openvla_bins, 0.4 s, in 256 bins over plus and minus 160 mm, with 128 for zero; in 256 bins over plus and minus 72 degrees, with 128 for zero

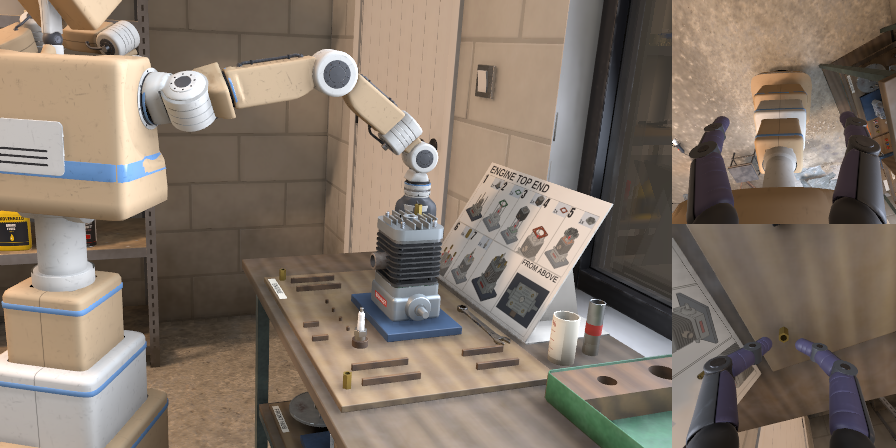R 174 78 1509, -4 96 26, -99 -7 11, 27, tips 0 -22 146, 0 21 147. L -502 -142 1625, -4 96 26, 98 9 -15, 126, tips 0 75 146, 0 -74 147. Base. Camera 529, 4 -96 -27

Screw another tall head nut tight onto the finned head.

128 142 132 128 128 128 54 128 128 128 128 128 128 128 128 128 128 128 128 255 128 128 128 128 128 128 128 128 128
